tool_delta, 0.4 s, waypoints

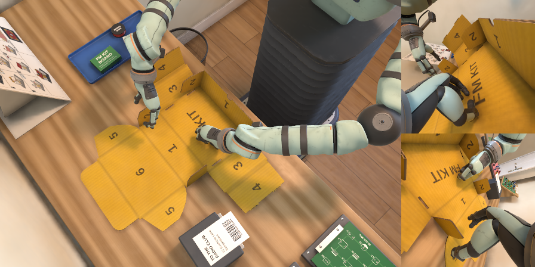R -171 901 453, -46 89 -6, 50 20 -84, 62, tips 13 5 105, 17 87 105, 4 72 105. L 7 979 392, -12 99 1, 84 11 -52, 5, tips 15 -27 90, 15 -53 92, 5 -37 62. Base. Camera 979, -1 92 40, 100 1 0

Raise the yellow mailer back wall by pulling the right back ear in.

R504501512498500500490t500506500i500500500m500492500 L501501510500500501506t498505506i500501500m500500500 B500500500
